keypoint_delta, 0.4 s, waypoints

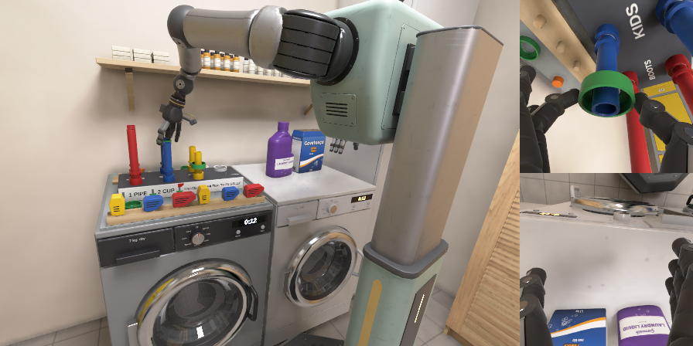R 400 198 1080, 0 100 0, -80 0 -59, 126, tips 0 -75 145, 23 74 147, 0 74 147, -23 74 147. L -379 197 1000, -36 93 1, -6 -1 -100, 52, tips 0 36 145, 23 -78 145, 0 -34 147, -23 -78 144. Base. Camera 409, 2 30 95, 100 -6 0

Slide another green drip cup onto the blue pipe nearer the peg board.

R500500500500500500500500500 L509549499484493517482493487t500494499i500499500m500511498r500500500 B500500500
